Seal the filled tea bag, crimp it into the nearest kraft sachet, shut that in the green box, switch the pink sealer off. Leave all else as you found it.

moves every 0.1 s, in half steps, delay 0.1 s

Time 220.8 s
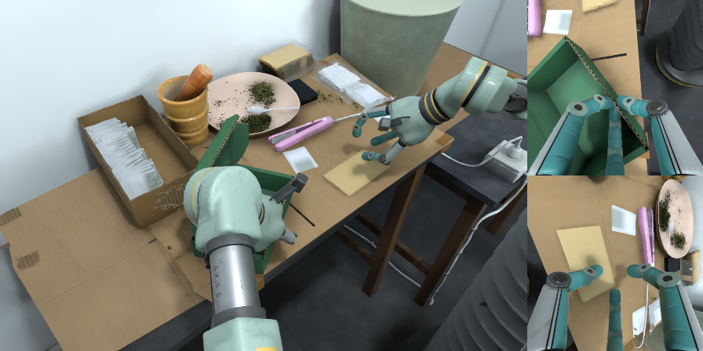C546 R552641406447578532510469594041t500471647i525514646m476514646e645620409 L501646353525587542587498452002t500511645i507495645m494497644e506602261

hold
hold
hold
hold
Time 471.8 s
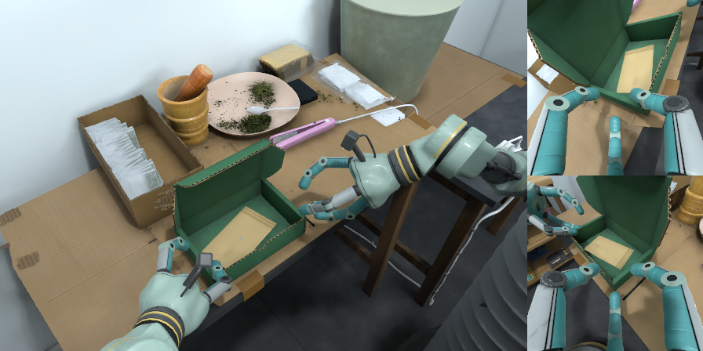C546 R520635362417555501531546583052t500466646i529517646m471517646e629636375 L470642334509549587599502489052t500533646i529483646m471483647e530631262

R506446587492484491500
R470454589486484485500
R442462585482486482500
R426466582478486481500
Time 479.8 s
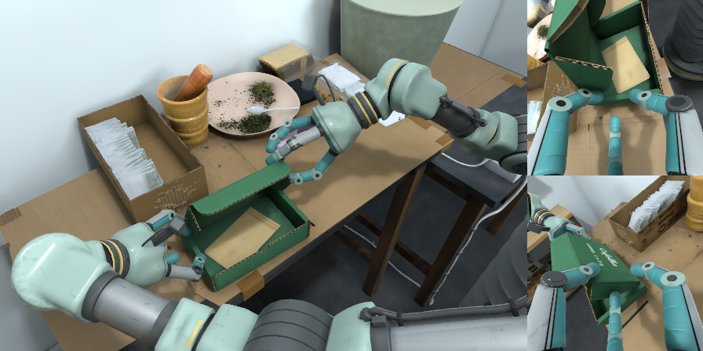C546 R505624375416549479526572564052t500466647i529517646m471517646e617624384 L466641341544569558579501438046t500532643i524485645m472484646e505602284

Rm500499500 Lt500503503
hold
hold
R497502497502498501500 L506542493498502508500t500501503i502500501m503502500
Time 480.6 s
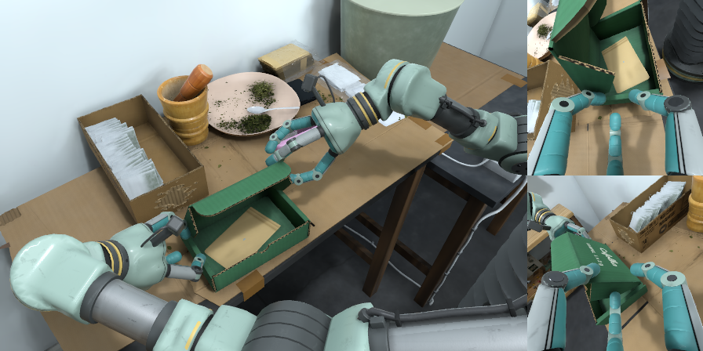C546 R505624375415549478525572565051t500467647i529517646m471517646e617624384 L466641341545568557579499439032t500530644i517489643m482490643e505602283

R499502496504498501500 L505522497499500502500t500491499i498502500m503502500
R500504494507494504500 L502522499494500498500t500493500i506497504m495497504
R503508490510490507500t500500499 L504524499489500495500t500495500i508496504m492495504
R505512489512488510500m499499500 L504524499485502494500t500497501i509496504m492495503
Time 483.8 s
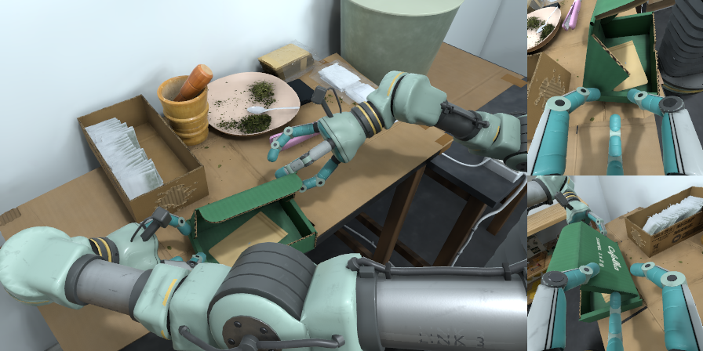C546 R507627372415543469505565576053t500466647i529517646m470518647e622626387 L466642341554566552578483440045t500529647i528483647m475485646e500590292

R494496505496500499500 L510520495512502508500t500495499i494504498m506504498
R496494505496500499500 L510518495511506512500t500493498i490506497m509506497
L511518497508514517500m507504498
R497494503t500501500 L512516501505522524500t500494498
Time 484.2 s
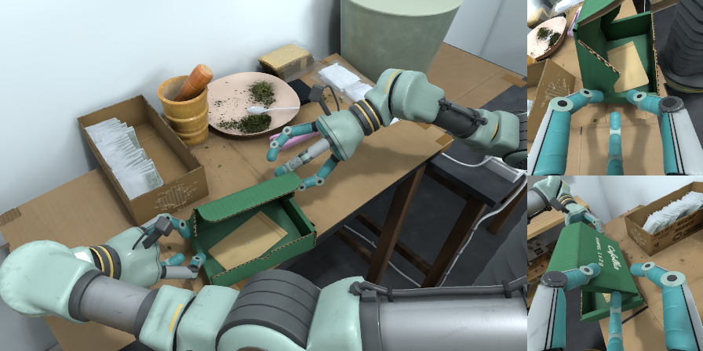C546 R507626372416543468507567574050t500467646i529517646m473517646e622625388 L466641341553563557578491438033t500527646i521486645m481489644e502595288

R498498501m505498499 L512514503503526526500t500496499i499502499m501500500
L512514503502528528500t500498500i503500501m498499501
Rm504499499 L512514503503528526500t500499501i505499502m496498502
Rm503499499 L510516503503524524500t500500501
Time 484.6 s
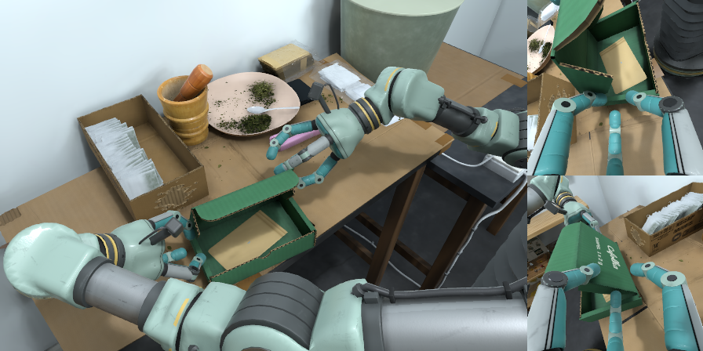C546 R507626373416544468507567574050t500467646i529517646m473517646e621625388 L467640341552569551568503427030t500526645i518488644m482490644e503597288

Li506498502m497498501
Rt500499500m502499499 Lt500500501m497498501
L507520498i508499502
Rm502498500 Lt500500501
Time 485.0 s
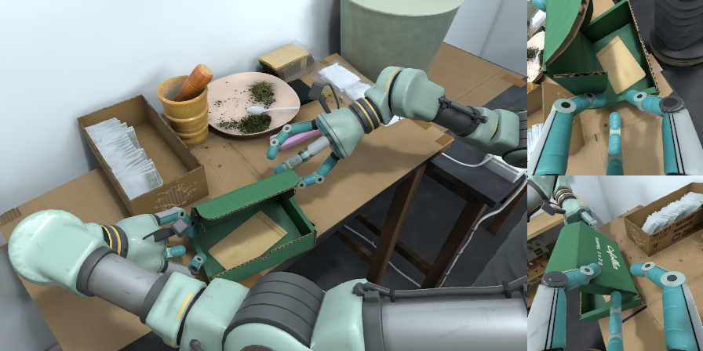C546 R507626373416544468507567574050t500467646i529517646m473517646e621625388 L467640342551572548562508422033t500527645i517486644m478487646e503597289

hold
hold
R500502494507500506500m501499500 L507522498497504503500
R501504488514500508500t500499501 L507522498493502502500
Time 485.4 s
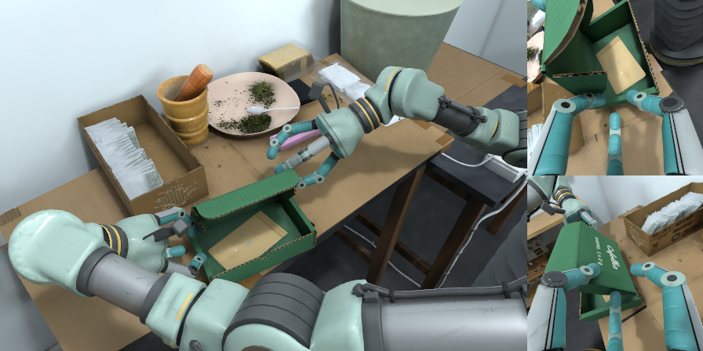C546 R507626373416544468507567574050t500467646i529517646m472517646e621625388 L467640342551572548562508422034t500527645i517486645m478487646e503598288

R505508485518500509500 L506522500491502502500
R505508485520500510500t500498501m501499501 L504522499492502500500
R505510485522500511500 L504522499492502500500
R502508486520500510500 L504522499492502500500m499500500
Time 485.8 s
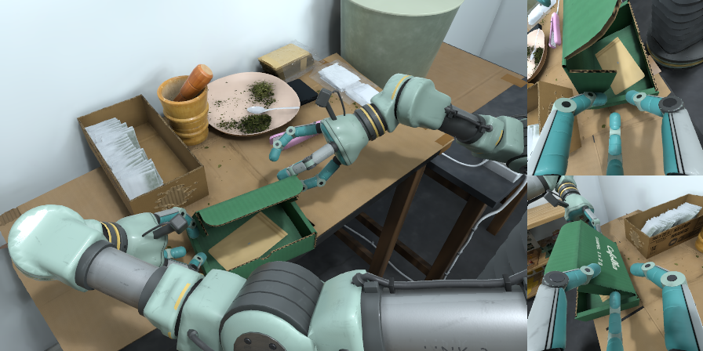C546 R508627372413542473503559581051t500467647i529517646m471516647e623627386 L468640342552572545563503422033t500526645i518488644m478487646e502595290

R500506487514500508500t500497500
L505522497495504503500t500502501
Rm502500500
Rm502501500
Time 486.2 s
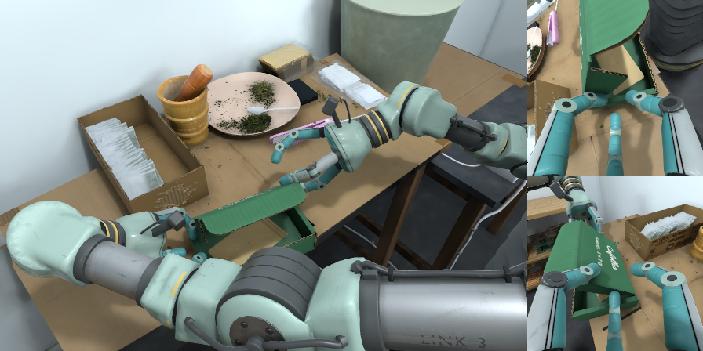C546 R509628370412540476501553585051t500467646i529517646m471516647e625629385 L467640342554573543563499422033t500526645i517488644m477487646e502593293

Rt500497501
R497502495502500501500 L506520495499502504500t500501501
R498504491507498498500m501502500 L506522495498500501500
R501508488512494495500 L504522495496496499500
R502510486516492494500 L504522495497494497500t500501501i508498502m501500499
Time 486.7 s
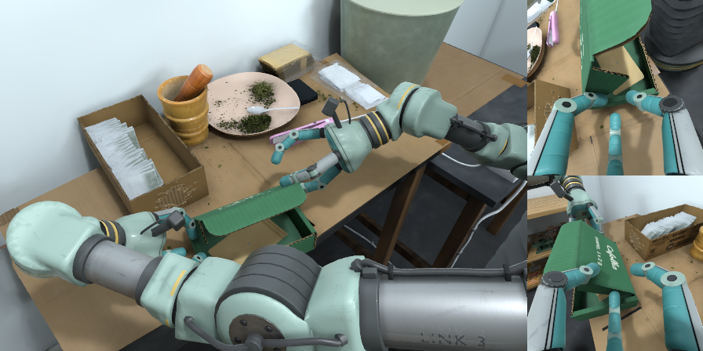C546 R509628370412541476501552585051t500466647i529517646m471516647e625629384 L468641342554572543563499423033t500526645i517488644m477487646e501592293

R505512485516490494500 L504522495497492495500t500500501i506499501m502501499
R505512485519492493500m500501500 L502522494500492494500t500498501i503501501m504502499
R505510485523494494500 L502520492500490494500t500496500i499502500m506503498
R502508486523494494500t500499500 L502520492502488494500t500495500m506503498
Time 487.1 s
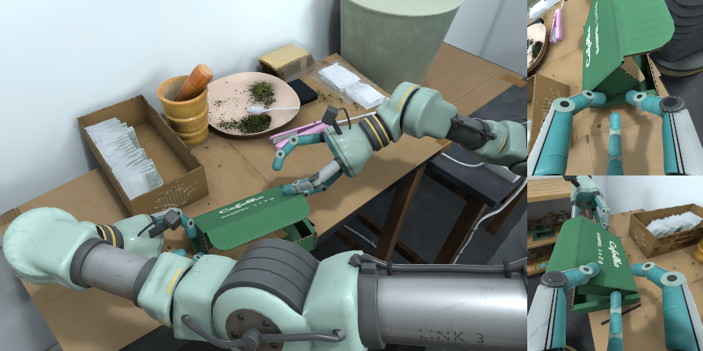C546 R510630368415547476498543590052t500465647i529517646m472518646e624628386 L467641342555570545567495426034t500526645i519487644m479488646e501590294

R502510486525494493500 L502520492503486497500t500496500i499501500m503501499
R503510488527494493500t500499500m499499500 L502520492503484497500t500503502i505497502m493496502
R503510490527494493500 L504520493503484497500
R502506494520494496500 L504520493503488497500t500504502
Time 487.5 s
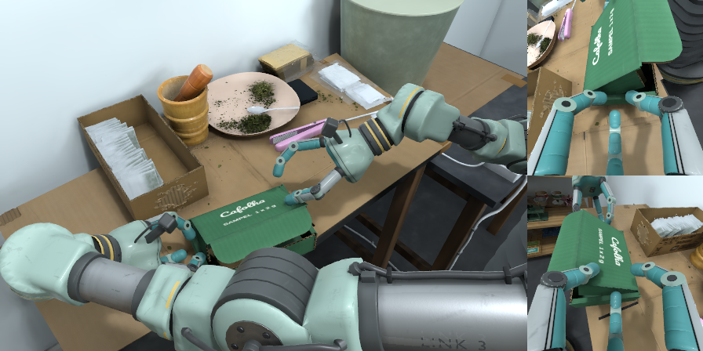C546 R510632366418553480496529596052t500465647i529517646m472518646e622627386 L467641341554566551573492432031t500526645i520488645m482489645e501592291

R501502498
L507518496t500504502
Rt500501500 Lt500503502
Lt500504503
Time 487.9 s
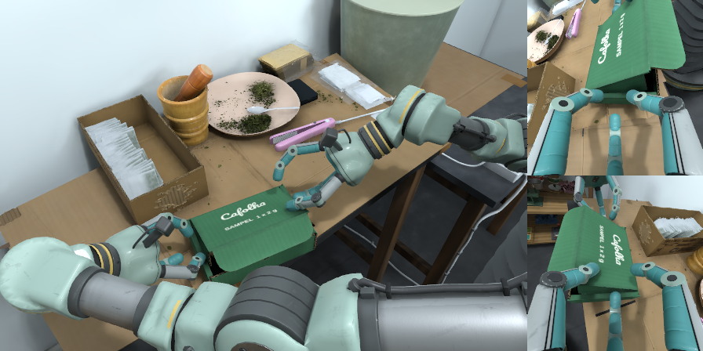C546 R510633365419556483494521598052t500465647i529517646m471517646e621626386 L466641341553564556577492436039t500527646i524486646m476486646e502595289

R502498501 L502498499500500500500
hold
L504498501
Rt500501500 Lt500503501
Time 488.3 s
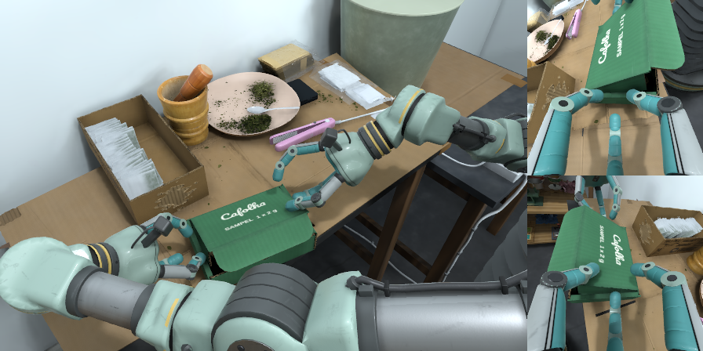C546 R510633365419557483494521598052t500466647i529517646m471517646e622626386 L466641341554563555576491436040t500528647i524486646m476486646e501594289

hold
hold
hold
Lt500501500
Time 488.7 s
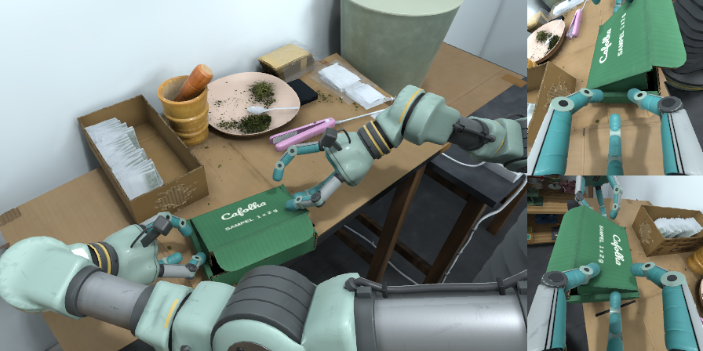C546 R510633365419557483494521598051t500466647i529517646m471517646e622626386 L466641341554563556576491436041t500530648i524486646m476486646e502594289

R502500499504498499500 L509504497499498502500
R504502495513496498500 L513516491500492500500t500500499
R504504493518496495500 L515522490500490500500
hold
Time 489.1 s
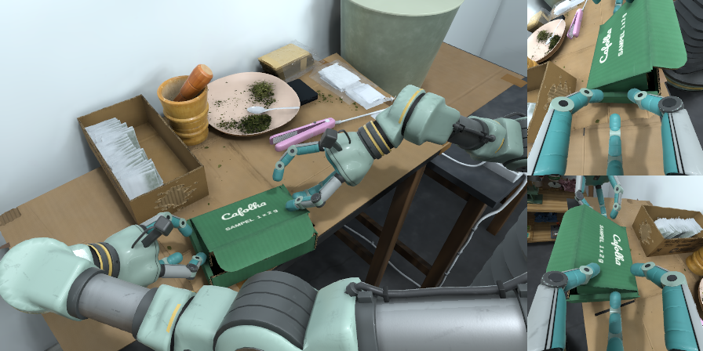C546 R510633365420557484493518598051t500466647i529517646m471517646e621626386 L466641341553563557577492437041t500529647i524486646m476486646e502596287

R501502496507498498500
R500502500t500499500
Lt500503502
Lt500503502
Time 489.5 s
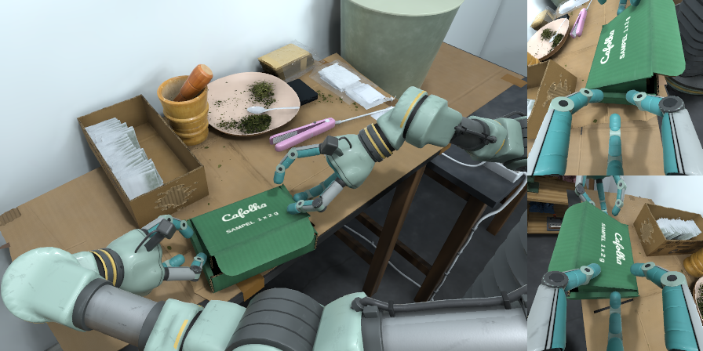C546 R511634364421560486492513599051t500467646i529517646m471517646e620625386 L466641341551562559580491440039t500527645i524486646m476486646e503599285

Rt500499500 Lt500504502
hold
Rt500498500 Lt500504502
Lt500504503
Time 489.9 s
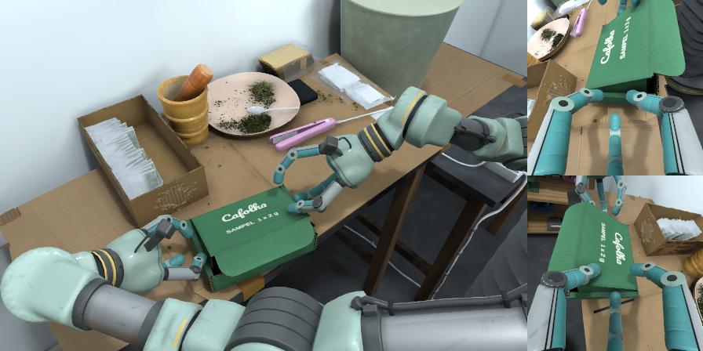C546 R511634364421560486492513599051t500467646i529517646m471517646e620625386 L466641341552562559580491440039t500527645i524486646m476486646e503599285

Lt500505503
hold
hold
Rt500498501
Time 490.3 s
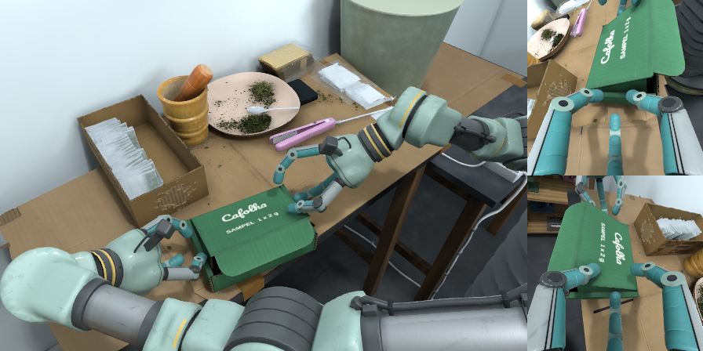C546 R511634364421560486492513599051t500466646i529517646m471517646e620625386 L466641340552562559580491440039t500527646i524486646m476486646e503599285

hold
Lt500506502
Lt500506502
Lt500506503
